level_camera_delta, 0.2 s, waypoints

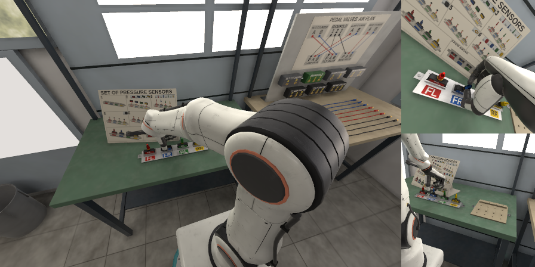R -184 577 507, 1 100 -1, -10 1 100, 6, tips 24 47 154, 25 87 156, 9 62 97, -14 58 87, -31 57 78. Base. Camera 1492, 0 70 72, 100 0 0

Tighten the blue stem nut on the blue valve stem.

R500499501501482502499t500500500i500500500m500500503r500500502l500499503 B500500500
